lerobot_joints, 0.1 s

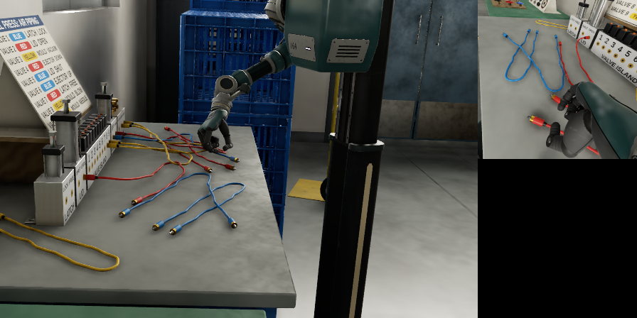R joints -64 46 24 122 93 -42 -37, 198 -259 43, -18 39 -90, 91 41 0, 12, tips 17 28 106, 17 67 108, 6 43 74, -10 40 66, -21 39 60. Torso joints 762. Base. Camera 758 1225 492, -37 -89 -28, -93 37 5
{"j1.pos": -63.5, "j2.pos": 45.9, "j3.pos": 23.8, "j4.pos": 121.5, "j5.pos": 93.4, "j6.pos": -41.7, "j7.pos": -36.8, "grip.pos": 13, "thumb_x.pos": 17.0, "thumb_y.pos": 28.0, "thumb_z.pos": 106.0, "index_x.pos": 17.5, "index_y.pos": 66.8, "index_z.pos": 107.9, "middle_x.pos": 6.3, "middle_y.pos": 43.3, "middle_z.pos": 74.1, "ring_x.pos": -9.8, "ring_y.pos": 40.0, "ring_z.pos": 66.3, "little_x.pos": -21.4, "little_y.pos": 39.1, "little_z.pos": 59.7, "t1.pos": 762.0, "forward.pos": 0.0, "left.pos": 0.0, "turn_left.pos": 0.0}

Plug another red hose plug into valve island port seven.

{"j1.pos": -62.7, "j2.pos": 45.3, "j3.pos": 23.4, "j4.pos": 120.7, "j5.pos": 94.4, "j6.pos": -42.9, "j7.pos": -39.2, "grip.pos": 13, "thumb_x.pos": 16.5, "thumb_y.pos": 27.3, "thumb_z.pos": 106.1, "index_x.pos": 16.9, "index_y.pos": 67.3, "index_z.pos": 108.3, "middle_x.pos": 6.3, "middle_y.pos": 43.3, "middle_z.pos": 73.8, "ring_x.pos": -9.9, "ring_y.pos": 40.1, "ring_z.pos": 65.7, "little_x.pos": -21.1, "little_y.pos": 39.3, "little_z.pos": 59.1, "t1.pos": 761.7, "forward.pos": 0.0, "left.pos": 0.0, "turn_left.pos": 0.0}
